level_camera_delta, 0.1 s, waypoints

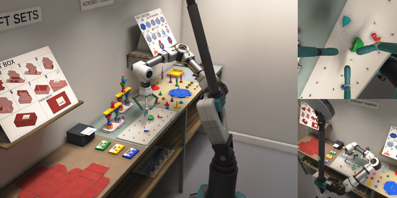R -13 955 1932, 2 99 11, 90 3 -45, 44, tips 0 -28 167, 25 14 167, -24 14 168. Camera 1002, 0 40 91, 100 0 0

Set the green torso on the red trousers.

R530532511503483497499t500500500i500500500m500500500
